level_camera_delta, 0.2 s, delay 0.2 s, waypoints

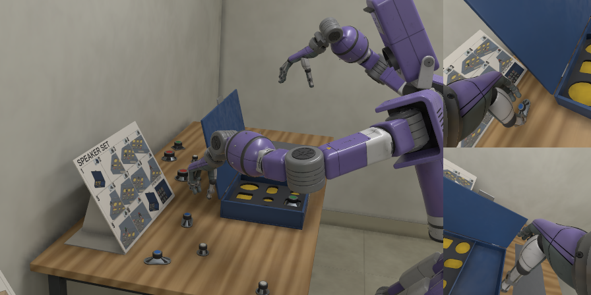R 289 375 1874, 0 100 0, -86 0 50, 96, tips 15 -12 123, 21 106 124, 4 106 125, -13 107 122. L -29 657 1487, 1 100 0, 71 0 -71, 38, tips 15 -20 124, 24 -74 125, 6 -73 125, -10 -40 66. Base. Camera 771, 1 32 95, 100 -4 0

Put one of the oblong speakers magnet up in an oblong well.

R500500500 L456532513499490501499t500500500i500500500r500500500
